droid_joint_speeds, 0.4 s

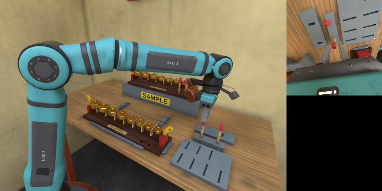R joints 17 7 90 0 82 -131, 705 -199 129, 0 0 -100, -91 -41 -1, 28. Base. Camera 180 -533 479, 48 78 -41, 85 -52 1

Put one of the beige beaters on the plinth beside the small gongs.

[0.00, 0.00, 0.04, 0.00, -0.04, 0.00, 0.75, 0.000, 0.000, 0.000]
